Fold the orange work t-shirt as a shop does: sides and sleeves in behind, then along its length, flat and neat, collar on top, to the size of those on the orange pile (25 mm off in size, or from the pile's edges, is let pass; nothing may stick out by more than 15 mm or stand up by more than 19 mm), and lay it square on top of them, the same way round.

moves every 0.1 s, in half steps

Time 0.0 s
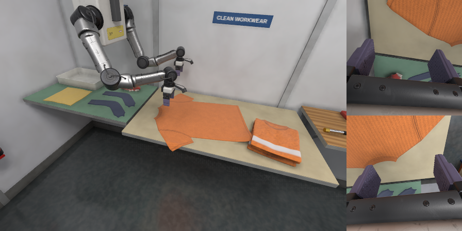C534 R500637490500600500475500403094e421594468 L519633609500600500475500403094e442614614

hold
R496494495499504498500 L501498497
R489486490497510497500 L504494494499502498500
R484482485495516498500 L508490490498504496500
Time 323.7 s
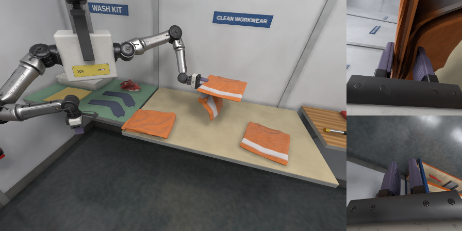C534 R377662435500600500539500408018e297619417 L567620529591499458501600500034e503554592

L499500441499510498500 B503497524
L502498442499510498500 B504497525
L502496442499510498500 B504497525
L503498439499510498500 B504496525
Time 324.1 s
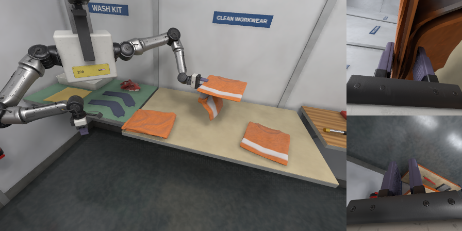C534 R384662434500600500546500411018e305619410 L567620530591499458501600500034e501559598

L501498440499510498500 B504496525
L501498440499510498500 B503497525
L503498439499510498500 B503497525
L504498441499510498500 B503496525
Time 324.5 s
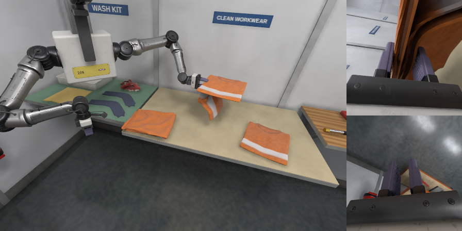C534 R391662433500600500553500415018e314619404 L567620530591500458501600500034e498564603

L503498439498510496500 B504496526
L500500438498510496500 B504496526
L505498438499510498500 B503496525
L503498439500510500500 B503496525
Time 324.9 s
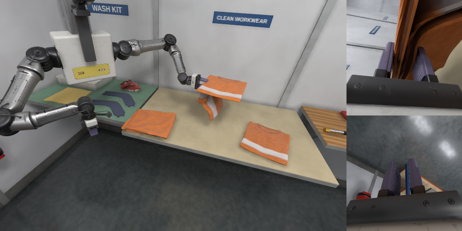C534 R397662433500600500559500419018e323619398 L566620530591499458501600500034e494571607

L504496441499510498500 B503496525
L503498439498510496500 B503496525
L505498438499510498500 B503496525
L505498438499510498500 B503496525
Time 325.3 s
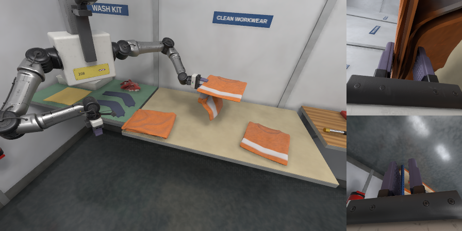C534 R403662434500600500565500424018e332619393 L567620530591499458501600500034e491578610

L503496439499510498500 B503496525
L504500441499510498500 B502496525
L506498442499508498500 B502496525
L504498441499510498500 B503496524
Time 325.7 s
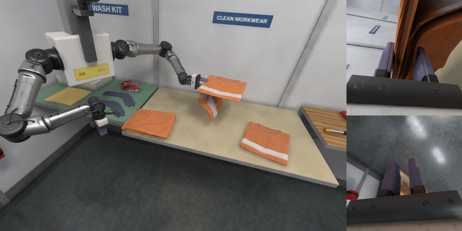C534 R409662435500600500571500430018e342619388 L566620530591500458501600500034e486585613

L505496438498510496500 B502496524
L506498440498510496500 B502496524
L503500444499510498500 B502496524
L507498444499508498500 B502495524
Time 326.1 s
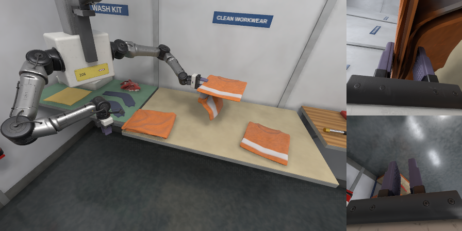C534 R415662437500600500576500435018e351619385 L566620530591499458501600500034e483592613

L505498443499508498500 B502496523
L505498443499510498500 B502496523
L505498445499510498500 B502496523
L505496445499508498500 B502496523
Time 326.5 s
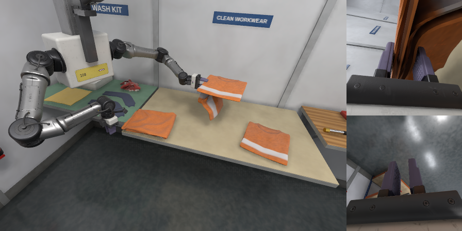C534 R420662438500600500580500441018e360619382 L566620530591499458501600500034e479597613

L505498445499508498500 B501496522
L506498447497508499500 B501496521
L504500447499508498500 B501496521
L506496447499508498500 B501496521
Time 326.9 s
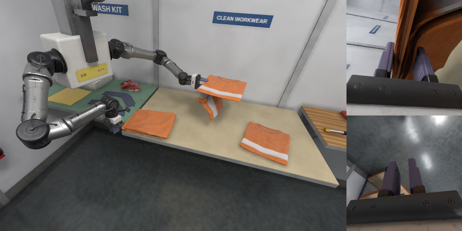C534 R424662440500600500584500446018e368619381 L566620530591499458501600500034e476601612

L505498449499508498500 B501497521
L506498451499508498500 B501497520
L506498451499508498500 B501496519
L506498451499508498500 B501496519
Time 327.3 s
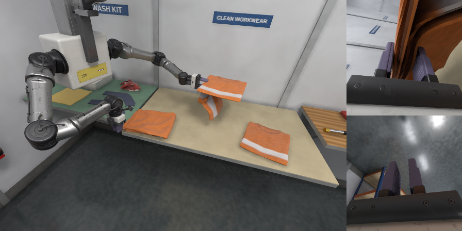C534 R428662443500600500587500451018e376619380 L566620530591499458501600500034e473604611

L505498454499508498500 B501497519
L506498455499508498500 B501497518
L507496457499506498500 B500497518
L503498454499506498500 B500497517
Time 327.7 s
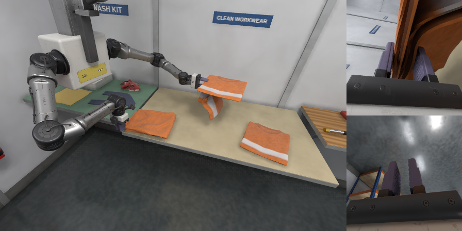C534 R432662445500600500590500456018e383619379 L566620530591499458501600500034e471606609

L502500457499506498500 B501497517
L506496460498506496500 B501497516
L508494459499506498500 B500497516
L505498463499506498500 B500498515
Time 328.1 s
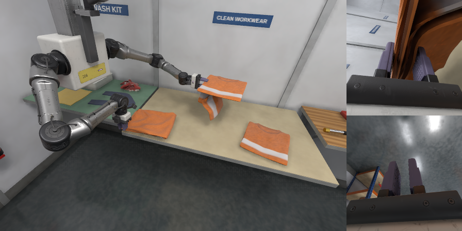C534 R434662447500600500592500460018e389619379 L567620530591499458501600500034e469607607

L504500465499506498500 B501498514
L506498464499506498500 B500498514
L506496464499506498500 B500498514
L501500469499506498500 B501498513
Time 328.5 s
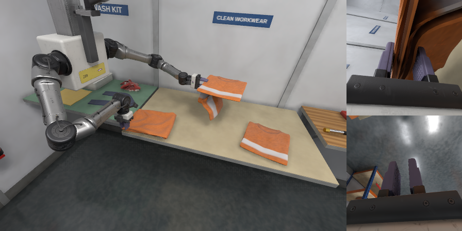C534 R437662450500600500594500465018e395619380 L566620530591499458501600500034e467608606

L506498471499504498500 B500498512
L506496471499504498500 B500498511
L502498471499504498500 B500498511
L504498474499504498500 B500498510
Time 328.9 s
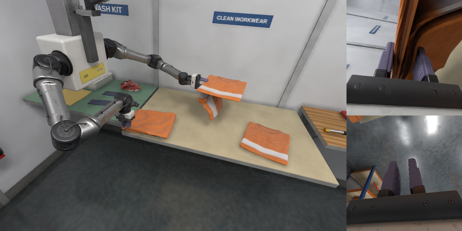C534 R439662452500600500595500468018e399619380 L566620530591499458501600500034e466609605

L503498477499504498500 B500498510
L504498476499504498500 B500498509
L503498479 B500499508
L504496480499502498500 B500499507
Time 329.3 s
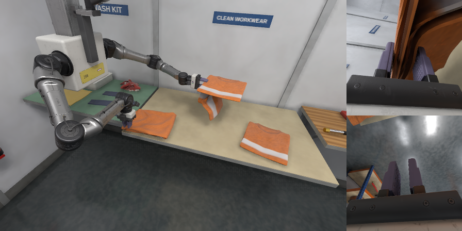C534 R440662453500600500595500470018e402619381 L566620530591499458501600500034e465609604

L503496483499504498500 B500499507
L503498483 B500499507
L502498486 B500499506
L501498488499502498500 B500499505
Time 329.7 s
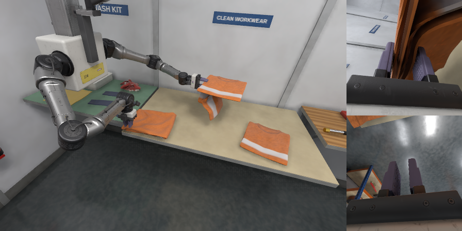C534 R441662454500600500596500472018e405619381 L566620530591499459501600500034e464609603

L502498490 B500499504
L502498490 B500500503
L500496491 B500500503
L500496496499502498500
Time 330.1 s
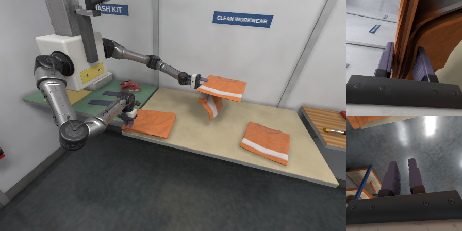C534 R441662455500600500596500473018e406619381 L566620530591499459501600500034e463609603

L501498497 B500500501
hold
hold
L500500500500500500500
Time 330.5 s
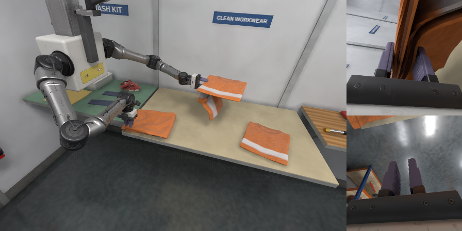C534 R441662455500600500596500473018e406619381 L566620530591500458500600500034e463609602

hold
hold
hold
hold
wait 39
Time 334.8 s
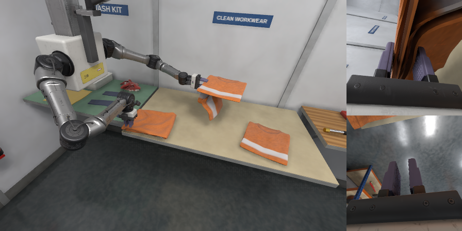C534 R441662455500600500596500473018e406619381 L566620530591500458500600500034e463609603

L495500513499498498500e494498511
L488502526499496498500e493488523
L481504535499496498500e490484531
L480506538499496498500e487482534
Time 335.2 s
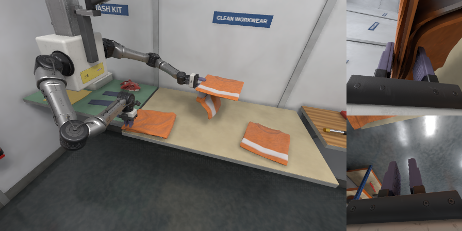C534 R441662455500600500596500473018e406619381 L563621536592500461500600500034e462606607

L479508540501494497500e484480536
L478506543501494497500e483482534
L476508548500494500500
L475510551500494500500
